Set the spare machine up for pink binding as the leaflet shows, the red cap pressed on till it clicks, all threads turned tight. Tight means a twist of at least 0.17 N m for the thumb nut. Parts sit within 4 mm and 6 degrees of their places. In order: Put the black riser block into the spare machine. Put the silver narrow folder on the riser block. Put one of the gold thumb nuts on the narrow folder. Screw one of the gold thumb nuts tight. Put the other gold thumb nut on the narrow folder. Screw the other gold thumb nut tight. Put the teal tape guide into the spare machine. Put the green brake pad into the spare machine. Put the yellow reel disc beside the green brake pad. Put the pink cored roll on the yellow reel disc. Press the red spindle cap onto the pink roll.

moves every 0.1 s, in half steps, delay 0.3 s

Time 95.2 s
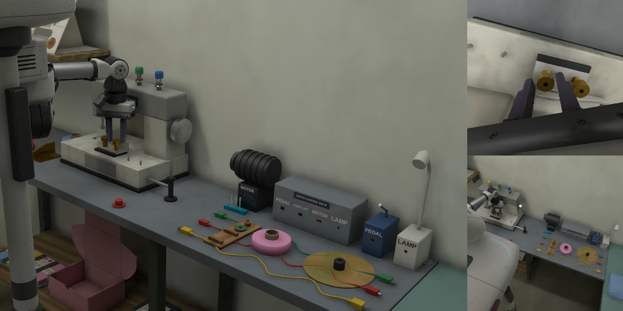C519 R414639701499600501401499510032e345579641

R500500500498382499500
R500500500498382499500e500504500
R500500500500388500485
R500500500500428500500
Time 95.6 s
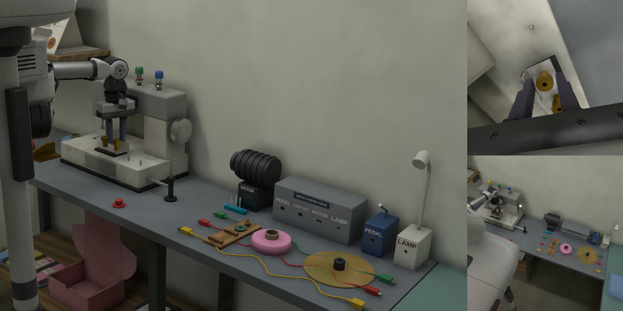C519 R414639701499600501428500430032e345578641

R500500500500480500500
R500500500500542500500
R500500500500592500500
R500500496500614500500
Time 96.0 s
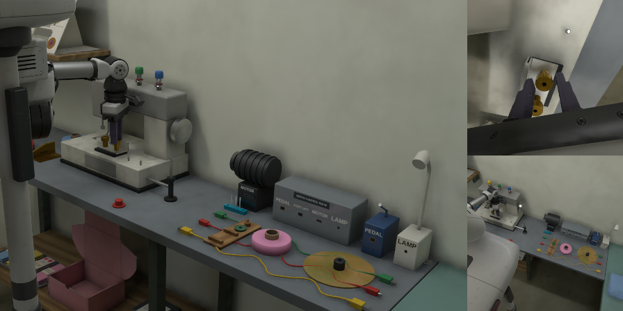C519 R414639701499600501483500401032e345578641

R499500497500620500500
R499500497499620502500
R499500497501620503490
R501500498501620503500
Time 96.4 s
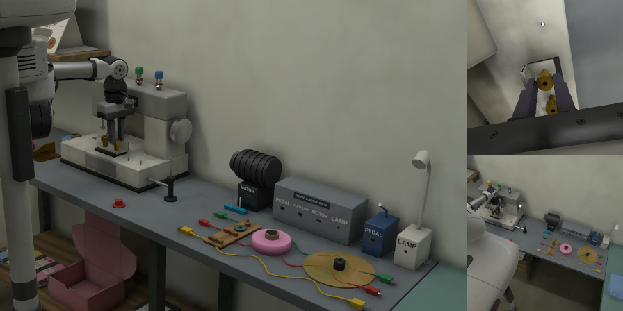C519 R414639702500600501428501431024e345578641

R501500498499620502500
R499500497499620502500e500506500
R499500497501612503510
R499500497501572503508
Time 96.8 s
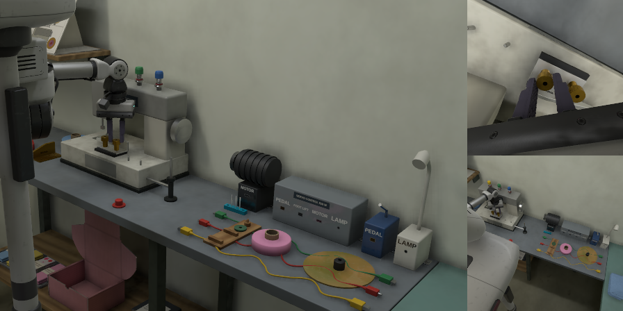C519 R414639702500600501401500510024e345579641

R501500498499522502500
R501498498500458500500
R501498498500408500500
R498500499500386500500
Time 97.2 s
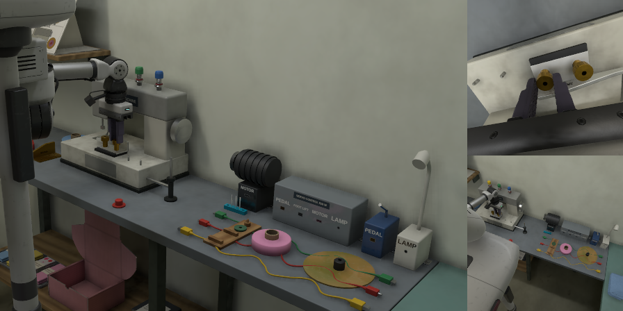C519 R414639702500600501426499568024e345579641

R500500500498382499500
R500500500498382499500e500506500
R500500500498382499500
R500500500500380500500
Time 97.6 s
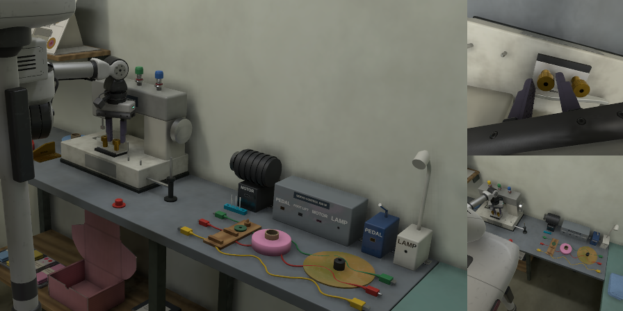C519 R414639701499600501401499510032e345579641

R500500500500380500500
R501500498501382498500
R500500500501390498485
R500500500500428500500
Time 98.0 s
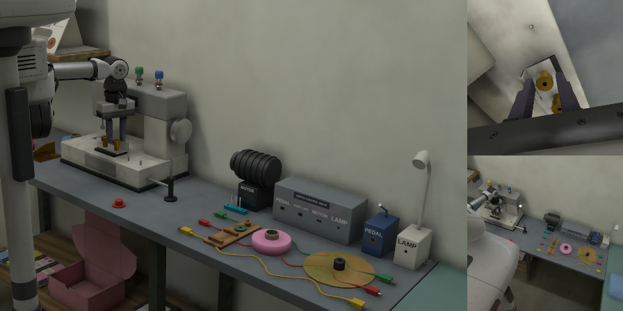C519 R414639701499600501428500430032e345579641

R500500500500478500500
R500500500500542500500
R499500497499592502500
R499500497499616502500
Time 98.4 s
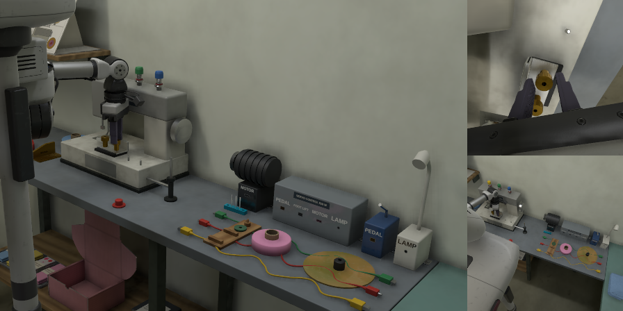C519 R414639701499600501484501401027e345578641

R499500497499622502500
R499500497499622502490
R498500499499620502500e500508500
R500500500499620502500
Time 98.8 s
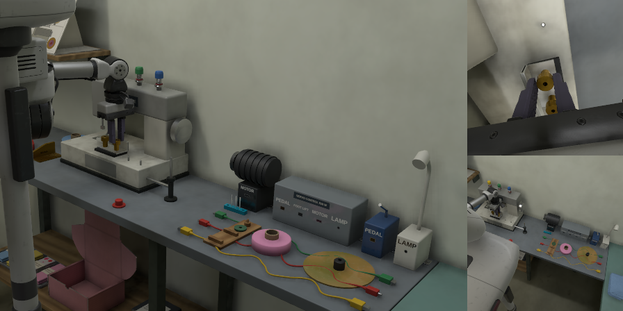C519 R414639701500600501428501431024e345578641

R500500500501620503500
R501500498501620503500
R501500498501612503510
R501500498501572503508
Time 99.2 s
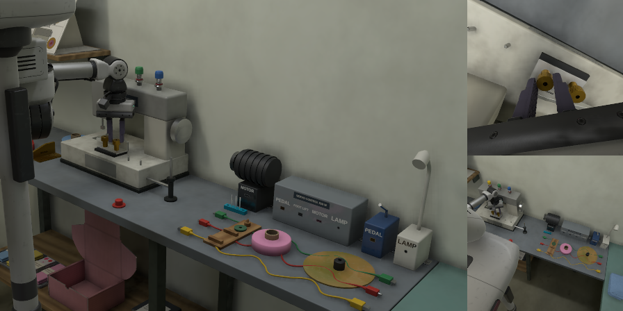C519 R414639701500600501401500511024e345579641

R501500498500520500500
R501500498500458500500
R501500498500408500500
R500500500500386500500
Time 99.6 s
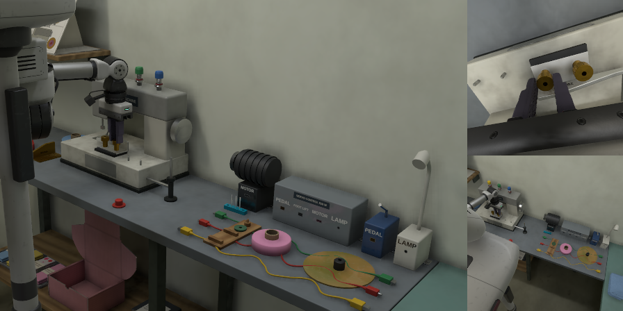C519 R414639701499600501427499568024e345579641

R500500500500382500500e500504500
R499500502500380500500
R500500500498380499500
R500500500498382499500
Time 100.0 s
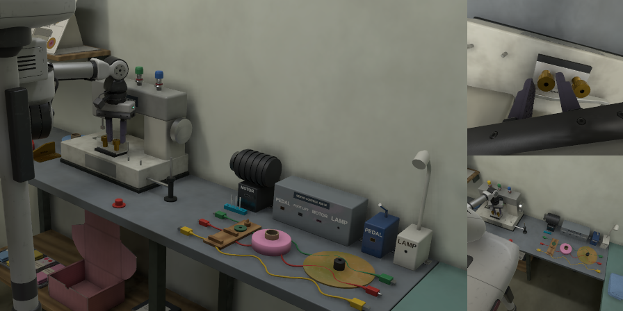C519 R414639701499600501401499510032e345579641

R500500500500382500500
R502500501501382498500
R500500500501388498485
R498500499500428500500
